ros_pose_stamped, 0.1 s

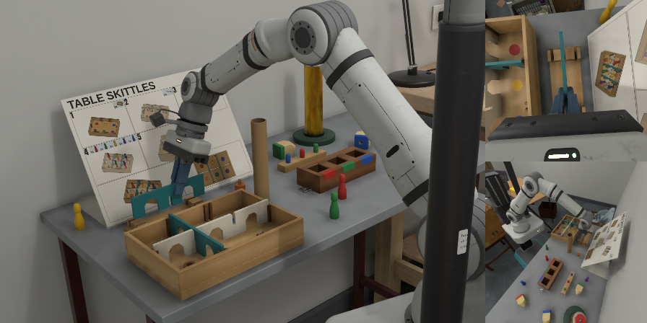R 614 307 74, -10 36 -93, 96 28 0, 5. Camera -613 614 641, 87 -33 -38, -37 -93 -5
pose: {position: {x: 0.6143, y: 0.3068, z: 0.0737}, orientation: {x: -0.588, y: -0.786, z: -0.116, w: 0.153}}
gripper: {position: 0.0055}

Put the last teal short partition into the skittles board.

pose: {position: {x: 0.6086, y: 0.3041, z: 0.1114}, orientation: {x: -0.602, y: -0.775, z: -0.118, w: 0.151}}
gripper: {position: 0.0005}
